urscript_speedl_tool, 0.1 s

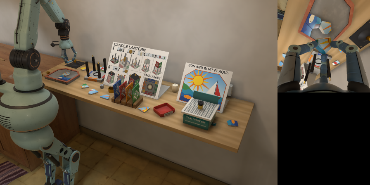R -511 708 1686, 1 100 0, 38 -1 92, 42, tips 0 -29 146, 25 15 146, -25 14 146. Base. Camera 848, -1 51 86, 100 2 0

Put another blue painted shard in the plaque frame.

speedl(in_tool([0.113, -0.062, 0.084, 0.01, 0.00, 1.84]), a=5)
rq_move(206)
set_thumb([0.000, 0.000, 0.000])
set_index([0.000, 0.000, 0.000])
set_middle([0.000, 0.000, 0.000])
set_base([0.000, 0.000, 0.00])
